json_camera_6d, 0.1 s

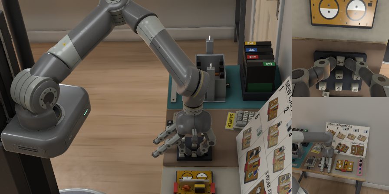R 158 175 1594, 8 78 63, -99 1 11, 16, tips 0 -20 176, 30 125 157, 0 19 178, -30 124 157. Camera 1180, -7 -78 -63
{"arm": {"position": [0.158, 0.175, 1.594], "rotation": [-0.078, 0.630, -0.772, -0.994, 0.010, 0.108], "gripper": 0.016, "thumb": [0.000, -0.020, 0.176], "index": [0.030, 0.125, 0.157], "middle": [0.000, 0.019, 0.178], "ring": [-0.030, 0.124, 0.157]}}

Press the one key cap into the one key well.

{"arm": {"position": [0.158, 0.175, 1.594], "rotation": [-0.078, 0.630, -0.773, -0.994, 0.008, 0.106], "gripper": 0.015, "thumb": [0.000, -0.019, 0.176], "index": [0.030, 0.124, 0.157], "middle": [0.000, 0.016, 0.178], "ring": [-0.030, 0.124, 0.158]}}
